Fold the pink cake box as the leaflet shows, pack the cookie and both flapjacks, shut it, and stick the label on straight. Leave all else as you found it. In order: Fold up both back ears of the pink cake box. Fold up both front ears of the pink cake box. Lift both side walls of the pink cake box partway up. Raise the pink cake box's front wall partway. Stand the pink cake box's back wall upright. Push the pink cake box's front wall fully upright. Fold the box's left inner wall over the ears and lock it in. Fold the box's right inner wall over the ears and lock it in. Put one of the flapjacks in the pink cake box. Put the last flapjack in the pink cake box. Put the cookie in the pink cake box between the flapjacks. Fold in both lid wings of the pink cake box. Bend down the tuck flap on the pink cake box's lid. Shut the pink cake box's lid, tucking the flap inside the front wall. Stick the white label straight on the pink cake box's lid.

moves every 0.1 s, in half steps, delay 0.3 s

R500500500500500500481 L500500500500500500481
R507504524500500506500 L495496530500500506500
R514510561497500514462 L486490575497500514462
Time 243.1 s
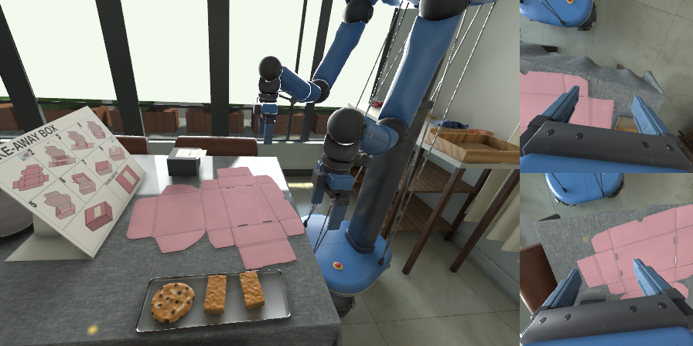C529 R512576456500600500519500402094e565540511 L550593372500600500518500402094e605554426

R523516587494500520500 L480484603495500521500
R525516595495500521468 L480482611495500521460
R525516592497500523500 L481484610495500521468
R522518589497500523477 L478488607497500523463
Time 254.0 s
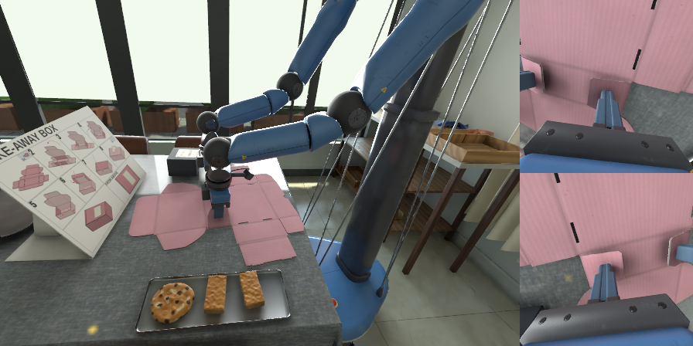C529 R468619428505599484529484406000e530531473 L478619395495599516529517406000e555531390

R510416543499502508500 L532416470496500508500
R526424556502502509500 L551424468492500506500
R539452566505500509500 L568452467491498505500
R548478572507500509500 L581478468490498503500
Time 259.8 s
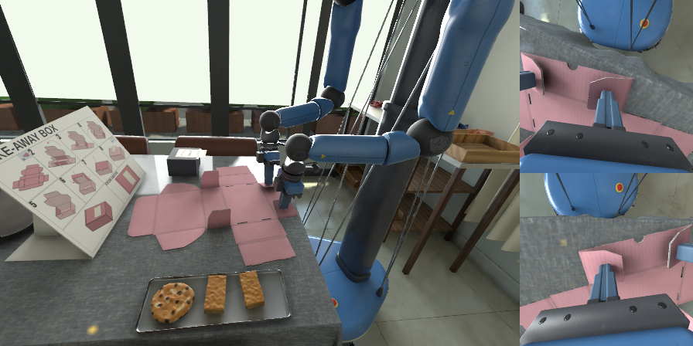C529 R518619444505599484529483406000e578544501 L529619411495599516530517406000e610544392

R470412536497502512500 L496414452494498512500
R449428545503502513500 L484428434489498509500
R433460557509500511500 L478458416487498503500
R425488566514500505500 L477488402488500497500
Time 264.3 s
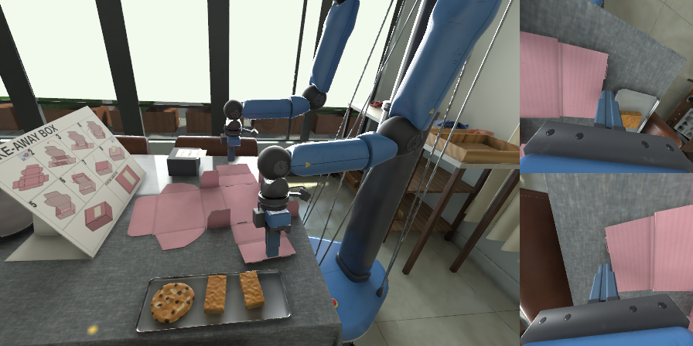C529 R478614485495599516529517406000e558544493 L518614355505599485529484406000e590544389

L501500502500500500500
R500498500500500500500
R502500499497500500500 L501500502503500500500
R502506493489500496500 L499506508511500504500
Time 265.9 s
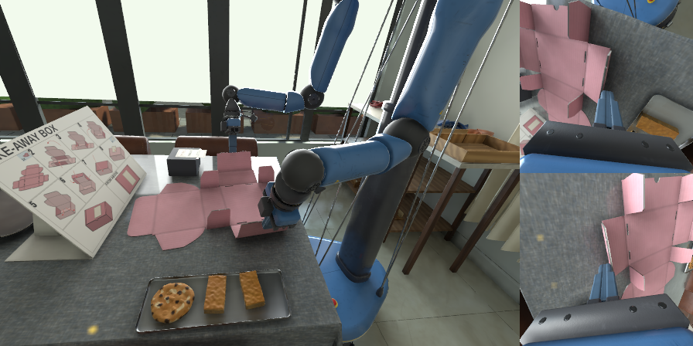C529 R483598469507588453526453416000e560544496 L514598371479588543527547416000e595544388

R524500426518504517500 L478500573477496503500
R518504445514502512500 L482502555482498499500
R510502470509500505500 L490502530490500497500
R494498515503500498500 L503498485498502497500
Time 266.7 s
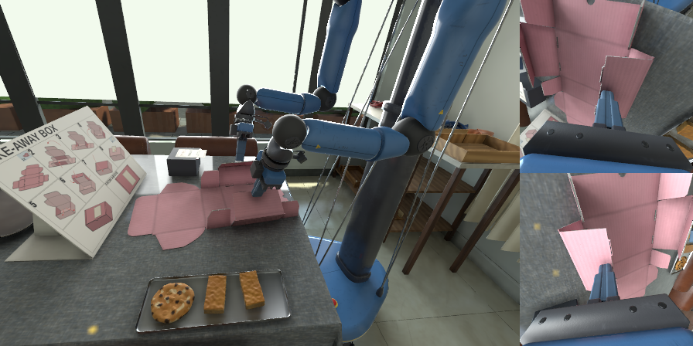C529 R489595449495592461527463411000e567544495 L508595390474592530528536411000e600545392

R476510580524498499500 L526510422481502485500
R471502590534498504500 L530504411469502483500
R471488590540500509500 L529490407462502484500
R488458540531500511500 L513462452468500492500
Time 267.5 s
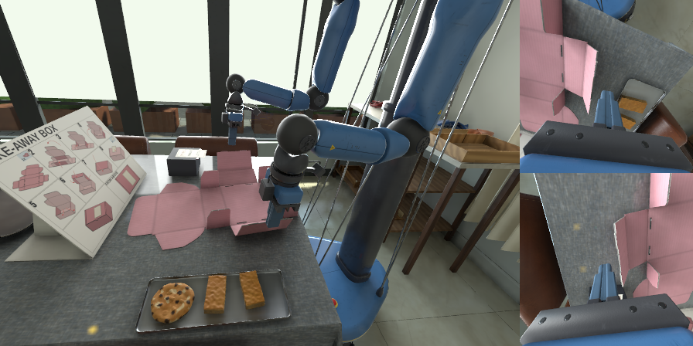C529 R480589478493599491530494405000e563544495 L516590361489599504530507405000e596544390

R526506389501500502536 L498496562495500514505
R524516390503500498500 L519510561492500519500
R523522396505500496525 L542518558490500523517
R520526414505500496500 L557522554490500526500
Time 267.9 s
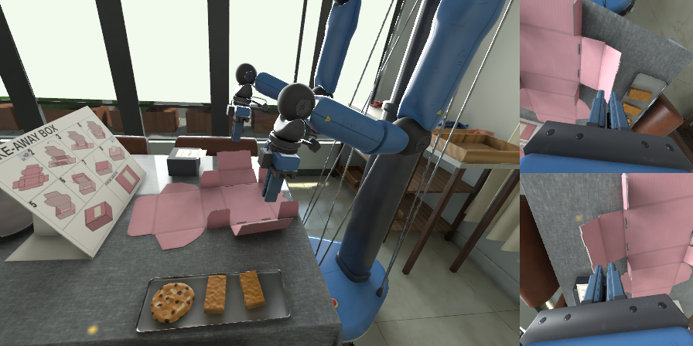C529 R486583458486599493530498405025e564544492 L514582374482598498530503405005e601545393

R513532432502500496522 L562522554489500529506
R507546447502500493500 L560522552491500527500
R501558456504500492518 L559520550492500526505
R496566465504500492500 L555522546492500526500
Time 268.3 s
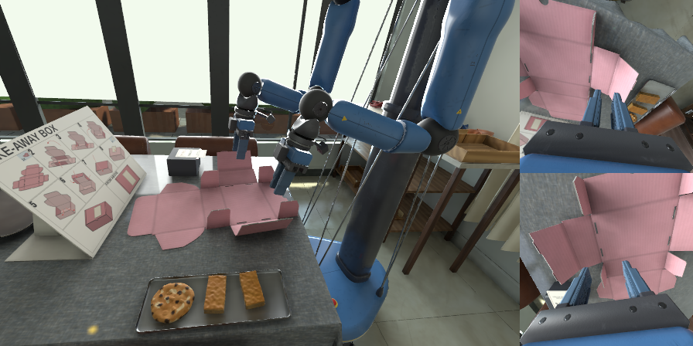C529 R490588437488599498530501404064e559543486 L523586387466593489530500405026e626542392

R495568474503500490505 L552524541492500526500
R495572481 L545532536495500526500
R496576485500500497500 L536542530501500527500
R500564490500500497500 L523540523503500523500
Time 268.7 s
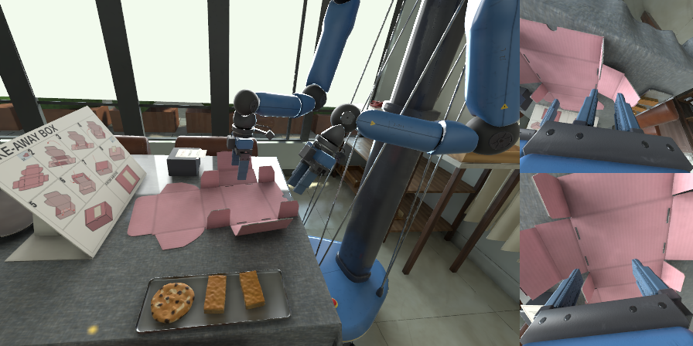C529 R490601428494600501529503404094e553541479 L536591398448583483530500405032e641534375

R499544496 L513528513504500515503
R499524498 L505514506505500506500
hold
hold
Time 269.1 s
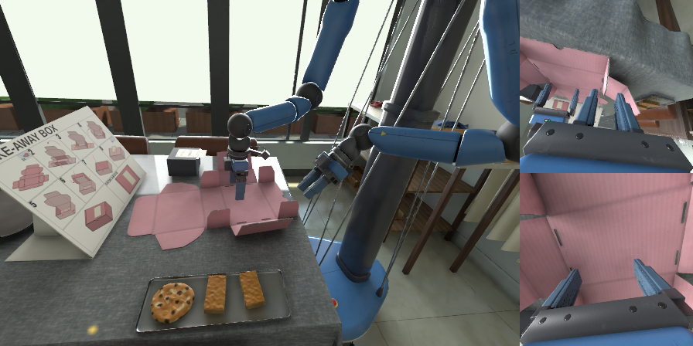C529 R490616425497600502529503404094e549539476 L543599403433572482530505405032e636532360

L500500500500500500503
hold
hold
hold
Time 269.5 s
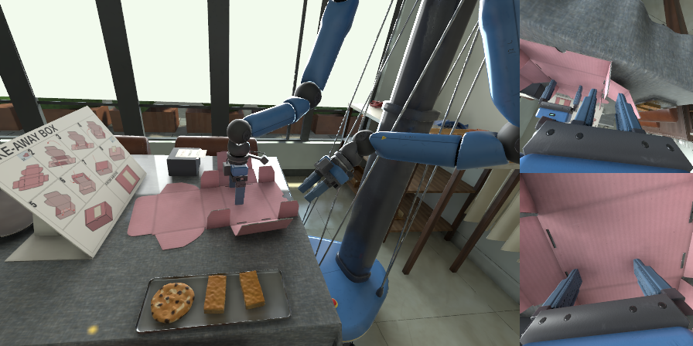C529 R489618425497600502529502404094e549539476 L543600404432571484530507405035e636532360

hold
hold
hold
hold
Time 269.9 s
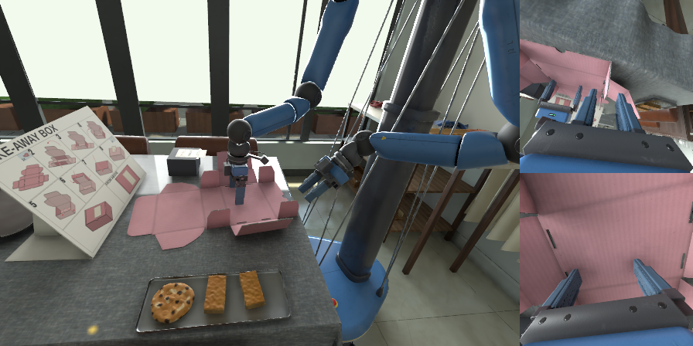C529 R489618425497600502529502404094e549539476 L543600404432571484530507405035e636532360

R500508500 L485516497500500500494
R498516501 L470534493498498501489
R498518501500498500500 L465540494500498503500
R497518500 L468536494
L481524495
L493508498
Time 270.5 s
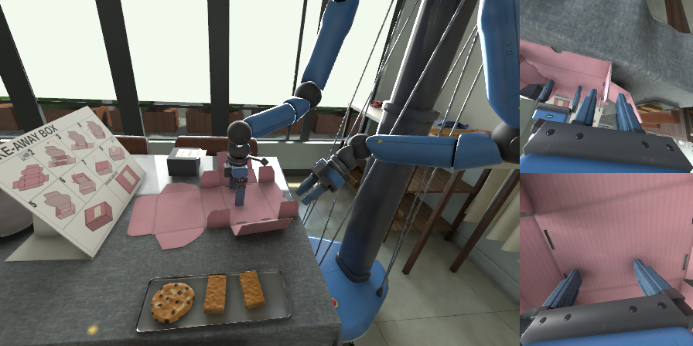C529 R489620425497600502530502405094e548539475 L539605403431571483531506405035e636534367

R498514501
L499500498500500500476
hold
hold
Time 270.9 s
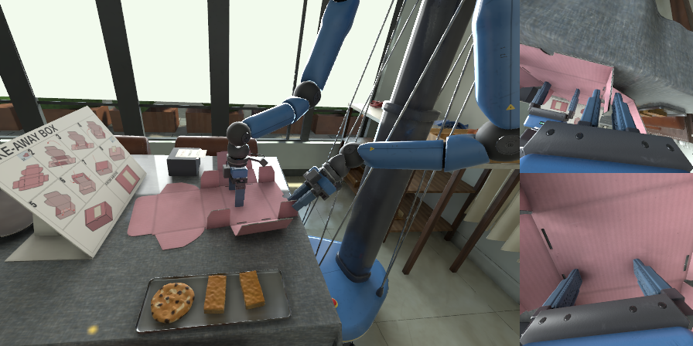C529 R489621425498600500531500405093e547539475 L535609402431570483531507405024e636536371

L496500501502500499500
L496500501502500496500
L490496497505498484500
L485490497509498473500
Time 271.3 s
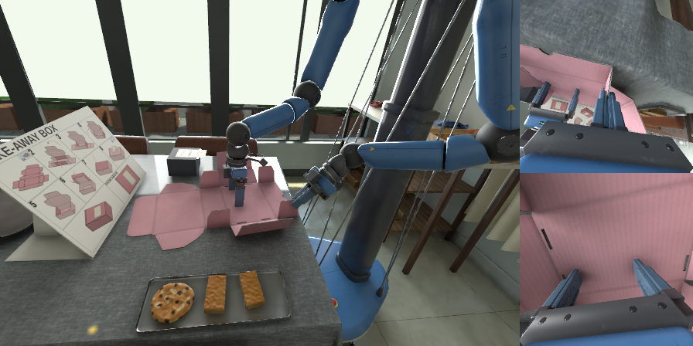C529 R489621425498600500531500405093e547539475 L536609402431570483530506405002e636536371

L482490496510498467500
L481490495510498467500
L478492494511500469500
L478492494510500470500
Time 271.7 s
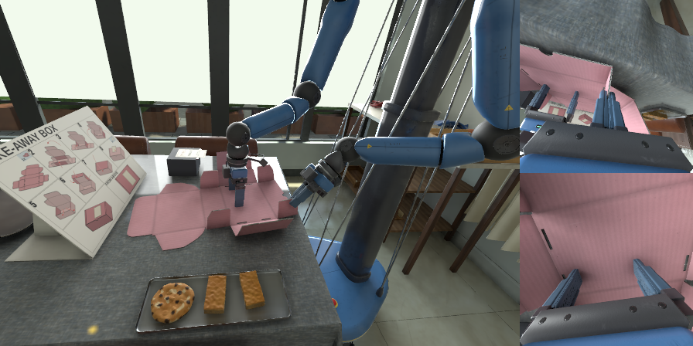C529 R489621425498600500531500405093e547539475 L534607402442580485531505405002e636537379

L478494494508500468500
L475494494510500467500
L475496494510498467500
L475498494508498468500
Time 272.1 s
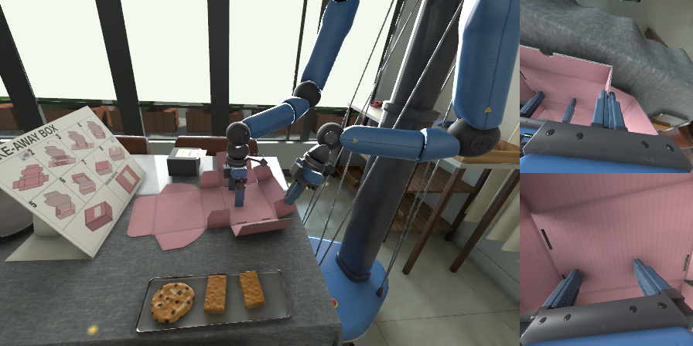C529 R489621425498600500531500405093e547539475 L530605401465593492532504405001e626542388

L472500494510500467500
L471502492510500467500
L471504492508500468500
L467506490508498471500
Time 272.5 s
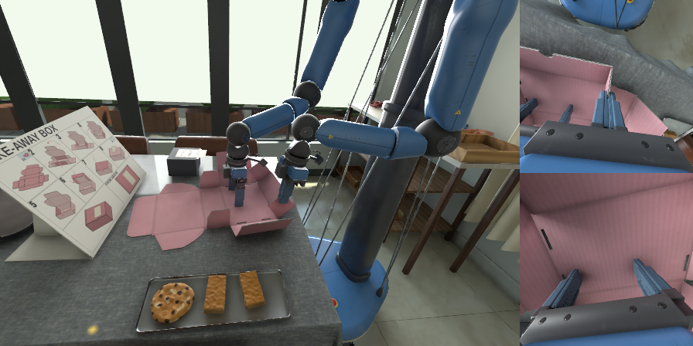C529 R489621425498600500531500405093e547539475 L526604399491600499532502405001e608544393

L460512488507498477500
L453518485505498484500
L449526486501498492500
L452532487500498497513
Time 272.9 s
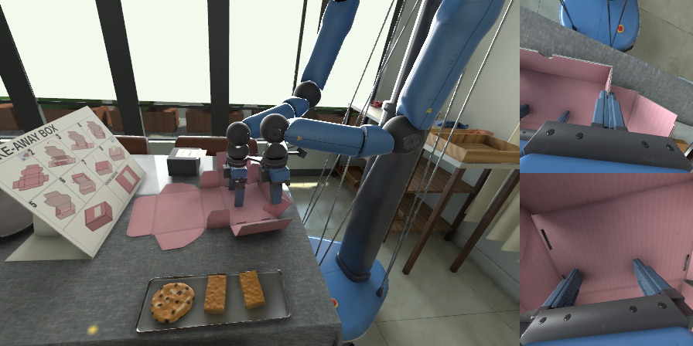C529 R489621424497600500530500405093e547539475 L521605398518598507531501405002e587543393

L467524490498496501500
hold
R502514503 L493508498
L496498498498500504516
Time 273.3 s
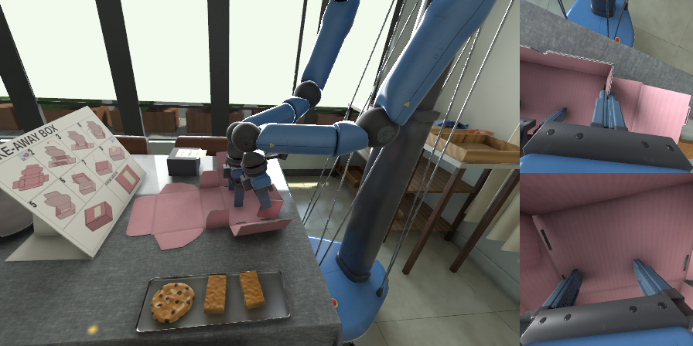C529 R489621424497600500530500405093e547539475 L513609396530595510531501405003e574540392

L482470493498500504500
L463444485498500504504
L439442476498502507500
L420456471496502511500
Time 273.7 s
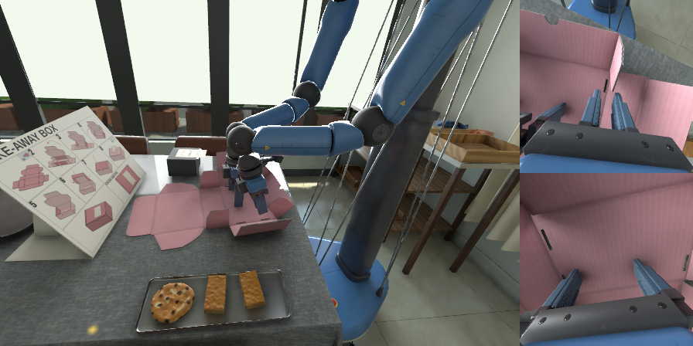C529 R489621424498600500530500405093e547539475 L511609395527596509532500405031e574540392

L413476469499502508500
L413494469
L413504469504500502500
L417508471507500502500
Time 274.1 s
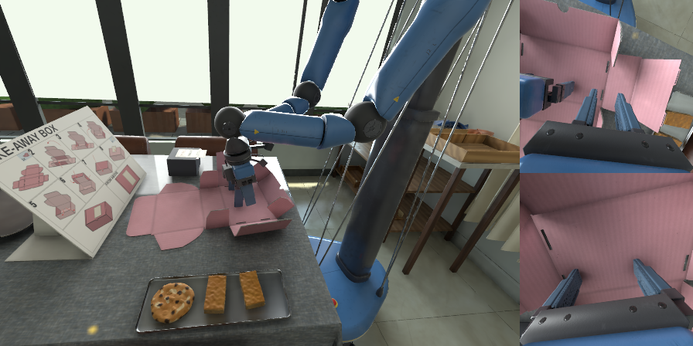C529 R489621424498600500530500405093e547539475 L497597390520598507531500405033e562535390

L434510477507500502500
L457510483505500504500
L478508492
hold
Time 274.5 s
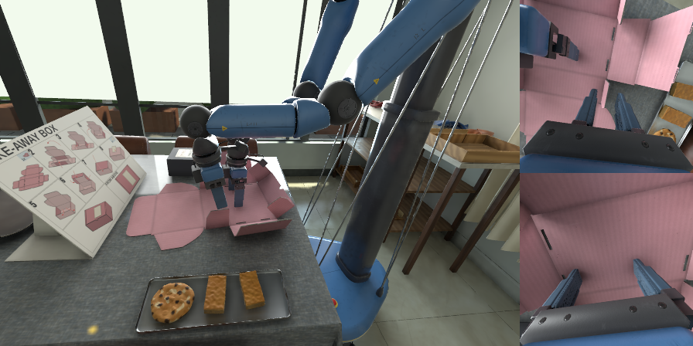C529 R489621424498600500530500405093e547539475 L479598384520598510531504405033e543521386

hold
hold
hold
hold
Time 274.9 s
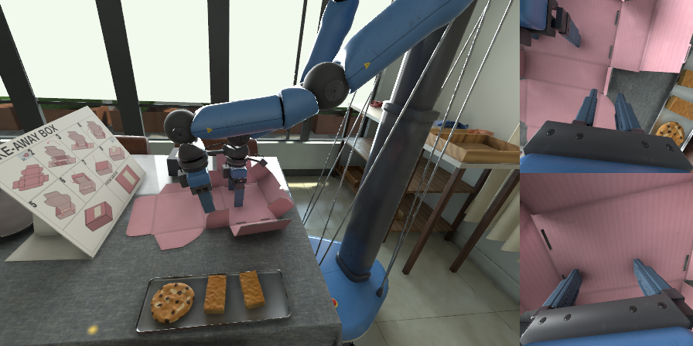C529 R489621424498600500530500405093e547539475 L475599382518598512530506405033e539518385

hold
L498502497
hold
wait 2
L501520502500500503495
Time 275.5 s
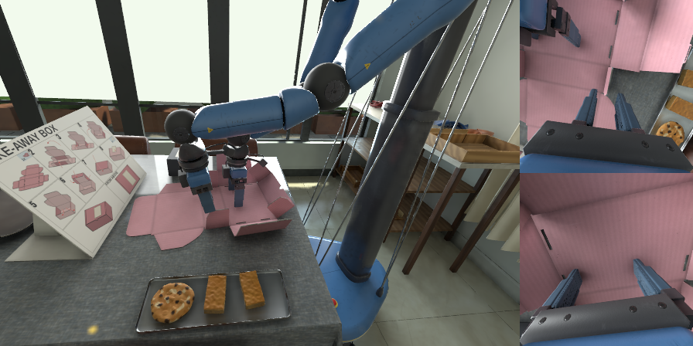C529 R489621424498600500530500405093e547539475 L475600382518598512530506405033e539518385

R500514503 L504540505498500504490
L506548505500500503500
L504544505500500503500
L501528502500500503500
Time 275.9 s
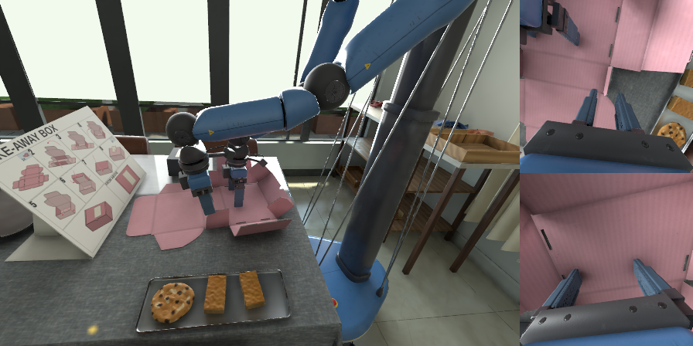C529 R489621424498600500530500405093e547539475 L476604383517598511530506405033e540518385

L498510501
hold
L500502500500500500476
L499502498
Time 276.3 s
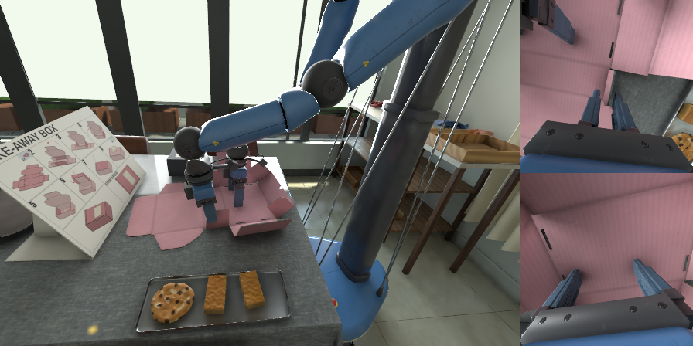C529 R489621424498600500530500405093e547539475 L476610383515598511530506405023e539517385

hold
hold
L496500498498500501500
L500498500495500509500
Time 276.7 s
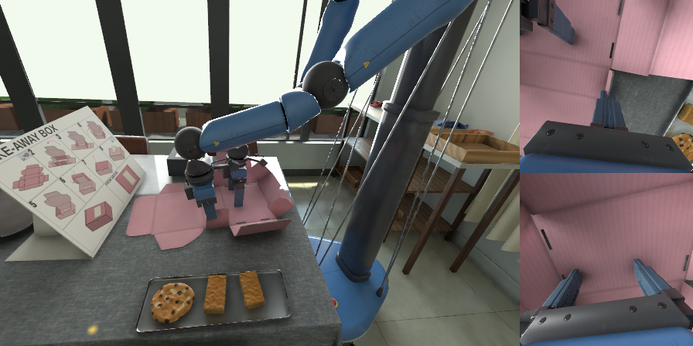C529 R489621424498600500530500405093e547539475 L476610383515598511530506405002e539517385

L504494502491500517500
R500514503 L508490504490498523500
L512490503489498529500
L514490505489500531500
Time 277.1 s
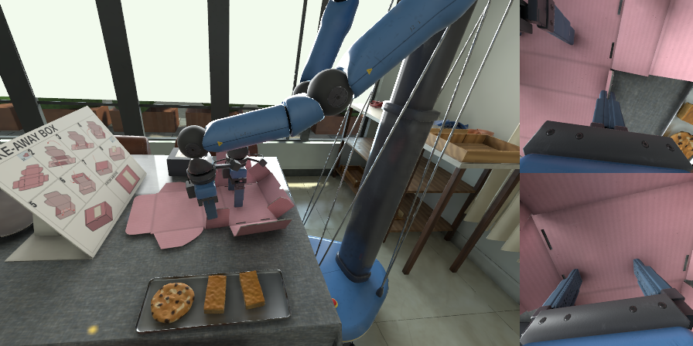C529 R488621424498600500530500405093e547539475 L477609384509599508529505405001e547525387

L515490506489500531500
L516492505489500531500
R500514503 L516492505489500531500
L519494505489500531500
